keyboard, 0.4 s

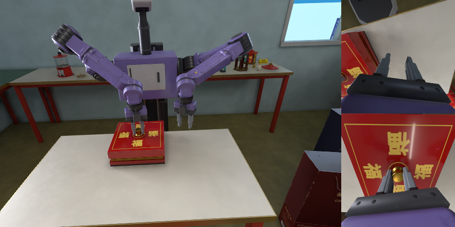R -167 504 756, 0 100 0, 97 0 24, 29. L 58 494 793, 0 100 0, 92 0 -38, 43. Base. Camera 606, -1 48 88, 100 3 0

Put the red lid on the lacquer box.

R> f15 x10
